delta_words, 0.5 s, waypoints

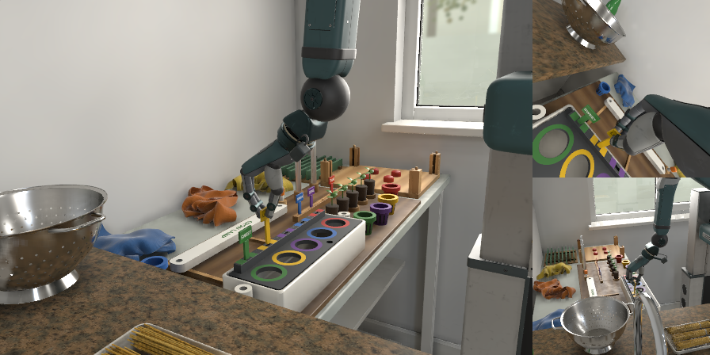R -12 260 742, 3 99 12, -88 -3 47, 0, tips 15 40 124, 21 55 125, 4 54 125. Base. Camera 427, -1 26 97, 100 4 0

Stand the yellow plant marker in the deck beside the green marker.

R left 1 down 2 away 2 tipaway 0t500510497i499494498m500496498 B500500500
